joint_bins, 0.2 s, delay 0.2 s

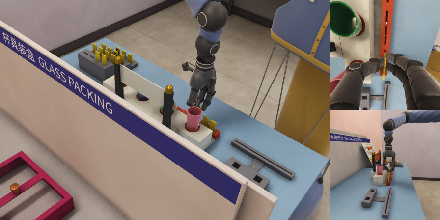R joints 102 25 -114 117 -70 3 -15, 627 -52 103, -3 -1 -100, -97 -26 3, 0, tips 0 -11 176, 15 10 178, -15 11 178. Torso joints 694. Base. Camera 1329 681 942, -45 -61 -65, -83 56 6

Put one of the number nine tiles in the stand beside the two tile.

127 128 128 127 128 127 128 0 128 128 128 128 128 128 128 128 128 128 128 128 128
